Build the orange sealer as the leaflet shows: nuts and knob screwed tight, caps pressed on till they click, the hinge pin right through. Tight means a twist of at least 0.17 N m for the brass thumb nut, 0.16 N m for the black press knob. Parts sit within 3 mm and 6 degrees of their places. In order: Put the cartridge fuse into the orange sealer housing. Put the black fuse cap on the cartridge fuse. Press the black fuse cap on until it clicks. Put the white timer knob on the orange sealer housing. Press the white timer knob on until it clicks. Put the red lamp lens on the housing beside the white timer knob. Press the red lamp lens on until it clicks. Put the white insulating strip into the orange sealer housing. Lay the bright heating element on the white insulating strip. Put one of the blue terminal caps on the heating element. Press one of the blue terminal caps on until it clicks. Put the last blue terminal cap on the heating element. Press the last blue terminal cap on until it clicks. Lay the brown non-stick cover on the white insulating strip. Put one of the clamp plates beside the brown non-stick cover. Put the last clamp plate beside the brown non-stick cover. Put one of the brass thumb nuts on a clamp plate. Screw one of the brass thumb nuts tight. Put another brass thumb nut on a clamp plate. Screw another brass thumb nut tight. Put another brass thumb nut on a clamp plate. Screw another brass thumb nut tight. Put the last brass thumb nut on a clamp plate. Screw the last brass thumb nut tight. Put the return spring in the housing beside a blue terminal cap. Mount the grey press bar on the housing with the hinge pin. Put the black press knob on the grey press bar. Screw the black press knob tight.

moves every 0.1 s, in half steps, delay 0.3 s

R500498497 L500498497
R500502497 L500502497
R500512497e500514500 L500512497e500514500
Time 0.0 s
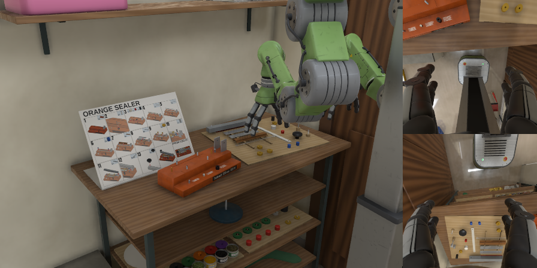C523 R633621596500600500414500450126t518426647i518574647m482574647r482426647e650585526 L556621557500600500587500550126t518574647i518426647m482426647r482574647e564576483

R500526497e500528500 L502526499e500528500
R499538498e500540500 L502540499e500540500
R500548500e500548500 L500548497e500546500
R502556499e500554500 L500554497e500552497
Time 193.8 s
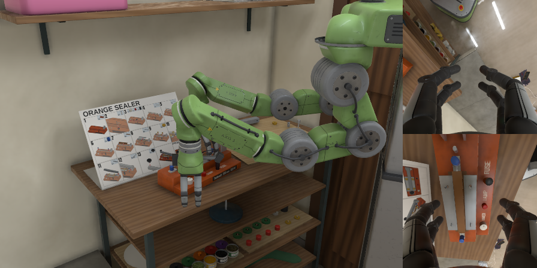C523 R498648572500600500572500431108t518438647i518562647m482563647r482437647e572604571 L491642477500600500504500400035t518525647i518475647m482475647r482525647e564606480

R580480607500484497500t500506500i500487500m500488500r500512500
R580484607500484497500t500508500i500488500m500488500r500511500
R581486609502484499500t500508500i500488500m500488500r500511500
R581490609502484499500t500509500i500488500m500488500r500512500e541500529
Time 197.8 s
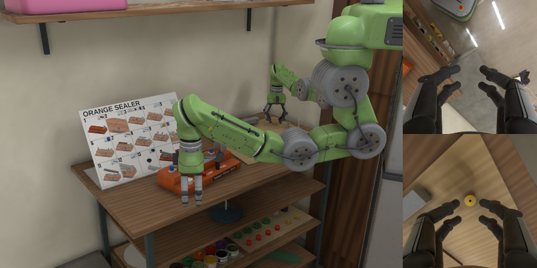C523 R592667700500600500600500491035t518474647i518525646m482525646r482475647e611606626 L491641477500600500504500400035t518525647i518475647m482475647r482525647e563607480

hold
hold
hold
hold
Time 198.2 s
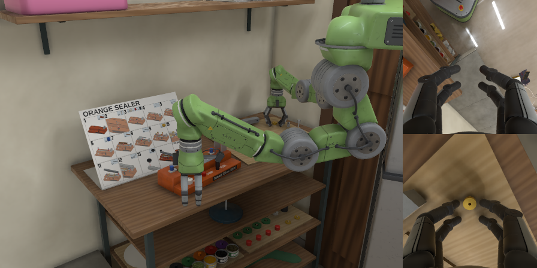C523 R592671700500600500600500491035t518474647i518525646m482525646r482475647e611607625 L491641477500600500504500400035t518525647i518475647m482475647r482525647e563607480

hold
hold
R502496496
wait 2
R502498499
Rt500505500i500496500m500495500r500505500
hold
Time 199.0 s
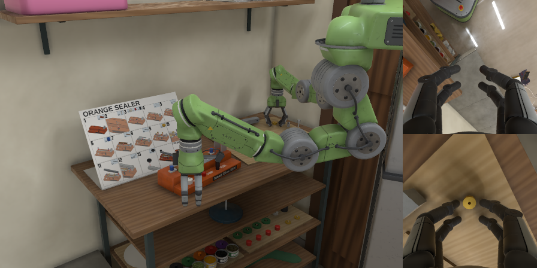C523 R592671700500600500600500491035t518474647i518525646m482525646r482475647e611608625 L491641477500600500504500400035t518525647i518475647m482475647r482525647e563607480

Rt500505500i500496500r500505500
Rt500505500i500496500m500495500r500505500
Rt500505500i500496500m500495500r500505500
Rt500505500i500496500r500505500
Rt500501500i500499500m500495500r500505500
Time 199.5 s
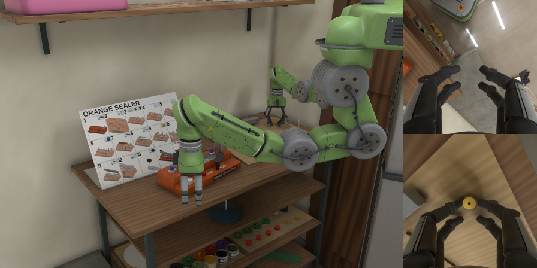C523 R592671700500600500600500491026t518480647i518522646m482521646r482480647e611608625 L491641477500600500504500400035t518525647i518475647m482475647r482525647e563607480

Ri500501500m500495500r500505500
Rm500495500r500505500
Rm500495500r500505500
Rm500495500r500505500
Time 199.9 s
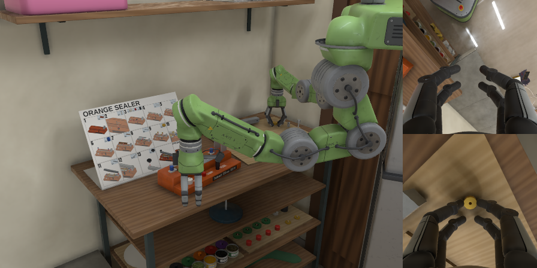C523 R592671700500600500600500491022t518482647i518520647m482515646r482485647e611608625 L491641477500600500504500400035t518525647i518475647m482475647r482525647e563607480

Rm500495500r500505500
Rm500495500r500505500
Rt500501500i500499500m500497500r500502500
Rt500505498i500494498m500496497r500505497
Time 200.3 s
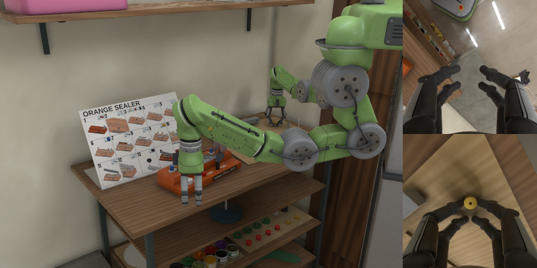C523 R592671700500600500600500491023t518482647i518521647m482510647r482491647e611608625 L491641477500600500504500400035t518525647i518475647m482475647r482525647e563607480

Rt500508497i500489497m500491495r500510495
Rt500510496i500486495m500488494r500513493
hold
hold
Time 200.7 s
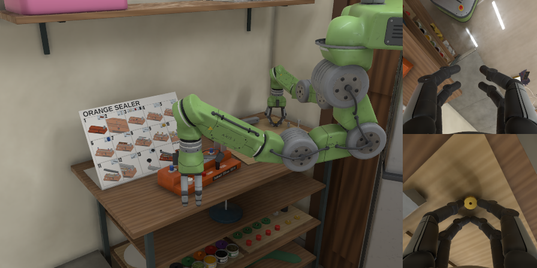C523 R592671700500600500600500491021t518484647i518520646m482507646r482494646e611608625 L491641477500600500504500400035t518525647i518475647m482475647r482525647e563607480

hold
R495478491500492500500
R488458482500486500500
R469450461501478502500
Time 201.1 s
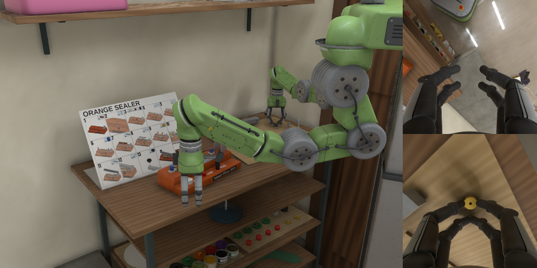C523 R592671700500600500600500491019t518484646i518519646m482506646r482495646e611608625 L491641477500600500504500400035t518525647i518475647m482475647r482525647e563607480

R450454437500470500500
R435452419500464500500
R428448409497460500500
R424448404497458500500
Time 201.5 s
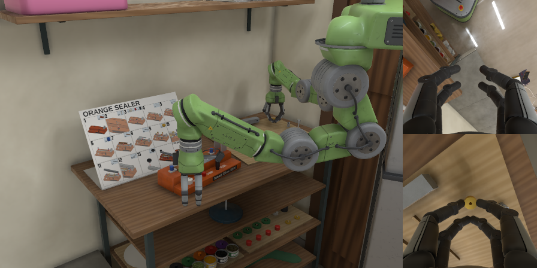C523 R588664695500600501600500503019t518484646i518519646m482506646r482495646e611606622 L492641477500600499504499400035t518525647i518475647m482475647r482525647e563607480

R421452404497456500500
R420456403497454500500
R419458401497452500500
R420464400497452500500
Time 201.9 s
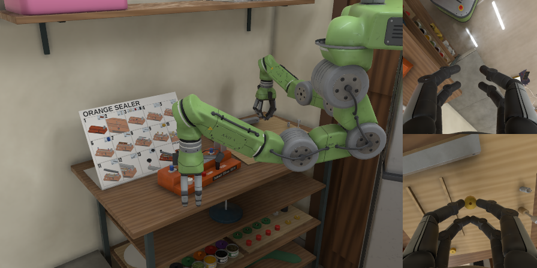C523 R573654677500600501595500531019t518484646i518519646m482506646r482495646e607605610 L491642477500600500504500400035t518525647i518475647m482475647r482525647e563607480

R419468398497452500500e479490461
R419472398498450501500e475498466
R418474399498450501500e474502470 Le498498501
R418480397497450500500
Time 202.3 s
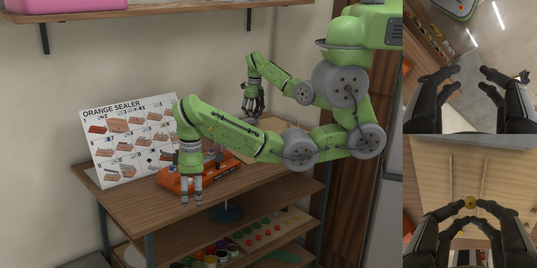C523 R556646657500600501579499561019t518484646i518519646m482506646r482495646e604601599 L491642477500600500504500400035t518525647i518475647m482475647r482525647e563607480

R416484398497450500500
R416490398498450501500
R416494398498450501500
R418498397498450501500
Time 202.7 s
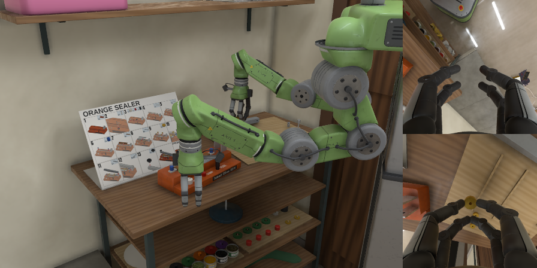C523 R539641636501600500553499585019t518484646i518519646m482506646r482495646e599601592 L491642477500600500504500400035t518525647i518475647m482475647r482525647e563606480

R418502397498452501500
R419508398498452501500e450486473
R419512401498452501500e449480471
R419518401500452503500e446482471
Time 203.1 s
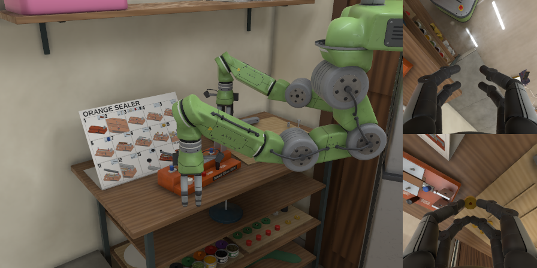C523 R521640615501600500520499598019t518484646i518519646m482506646r482495646e591598587 L491642477500600500504500400035t518525647i518475647m482475647r482525647e563606480

R427528408500454503500
R449546436498468504500
R475558469498484504500
R495544491
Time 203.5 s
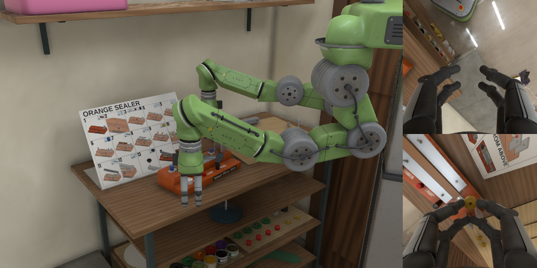C523 R504644594501600501485500599019t518484646i518519646m482506646r482495646e579594581 L491642477500600500504500400035t518525647i518475647m482475647r482525647e564606480

R502516499500498503500
hold
hold
hold
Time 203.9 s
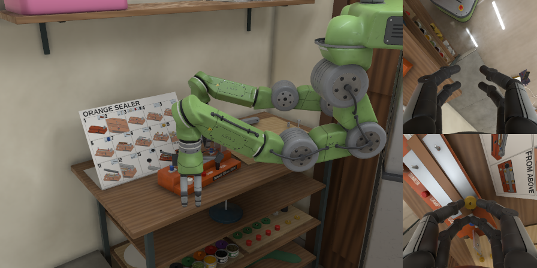C523 R499653588501600500474500597019t518484646i518519646m482506646r482495646e575598578 L491642477500600500504500400035t518525647i518475647m482475647r482525647e564606480

hold
R502500503
hold
R504500502
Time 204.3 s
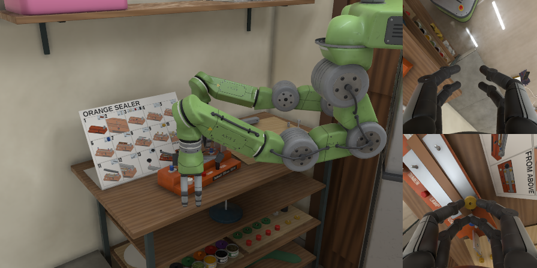C523 R499653588500600500474500597019t518484646i518519646m482506646r482495646e575598578 L491642477500600500504500400035t518525647i518475647m482475647r482525647e564606480

hold
hold
hold
hold
hold
